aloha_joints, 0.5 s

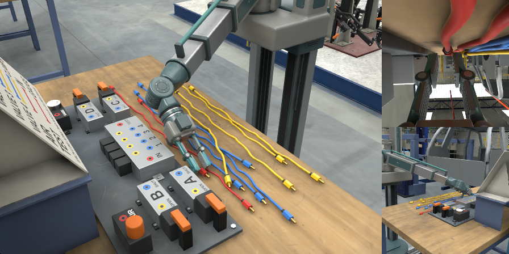R joints -27 75 155 94 61 -60 91, 654 509 27, -1 85 -53, -100 -2 0, 20. Torso joints 700. Camera 1053 1131 633, -43 -71 -55, -85 53 -3
[-0.480, 1.310, 0.155, 0.094, 1.070, -1.045, 1.584, 0.21, 0.700]

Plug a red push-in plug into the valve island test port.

[-0.480, 1.299, 0.156, 0.095, 1.081, -0.999, 1.594, 0.00, 0.700]
